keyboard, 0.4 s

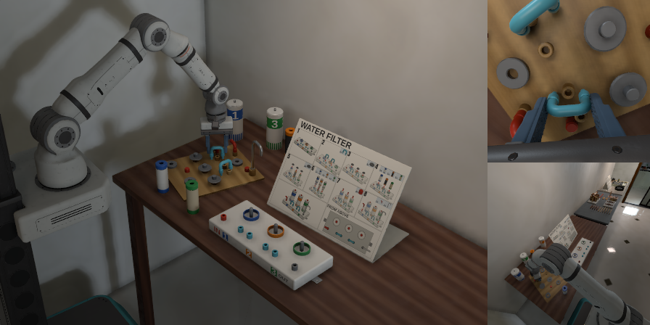R -101 1326 2169, -1 100 -1, -100 -1 -8, 49. Base. Camera 1375, 0 54 84, 100 0 0

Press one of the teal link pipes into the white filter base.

> d7 r56 s27 e3 x10
